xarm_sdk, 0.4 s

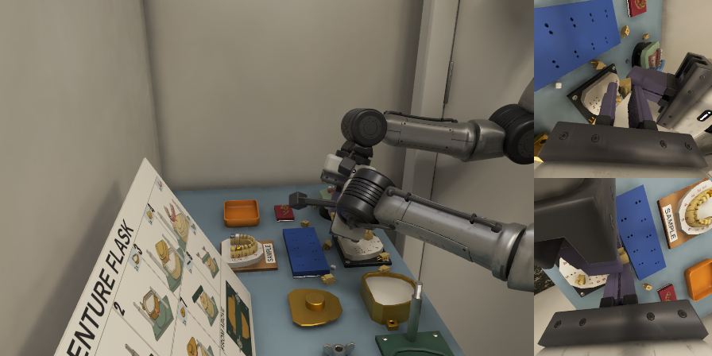R 526 -65 85, 24 33 -92, 96 7 27, 1. L 507 -28 89, 22 -76 -61, -18 -65 74, 20. Base. Camera 474 751 501, 21 -90 -39, -97 -22 -1
right.set_servo_cartesian([525.9, -65.3, 85.1, 163.5, -17.3, 99.2])
right.set_gripper_position(5)
left.set_servo_cartesian([506.9, -28.0, 89.1, 129.7, -16.3, 3.0])
left.set_gripper_position(179)
base.move(0.0, 0.0, 0.0)

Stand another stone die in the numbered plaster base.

right.set_servo_cartesian([525.7, -65.6, 85.0, 163.5, -17.3, 99.2])
right.set_gripper_position(96)
left.set_servo_cartesian([506.4, -28.7, 88.5, 129.8, -16.3, 3.0])
left.set_gripper_position(70)
